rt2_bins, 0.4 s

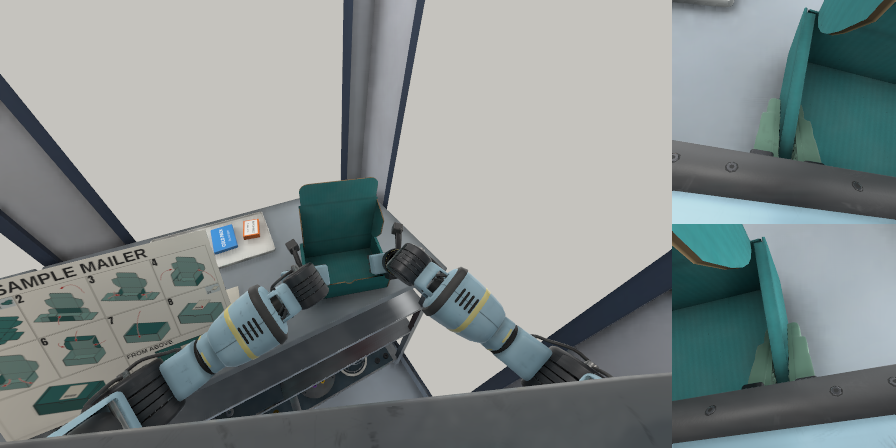R 545 -176 37, 68 8 -73, 12 -99 0, 9. L 512 46 38, 69 8 -72, 12 -99 1, 10. Base. Head -5 42. Camera 94 -7 599, 74 -6 -67, -9 -100 0

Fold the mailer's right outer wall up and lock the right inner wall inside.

0 128 128 128 128 129 126 180 128 128 128 128 128 127 181 128 128 128 128 128
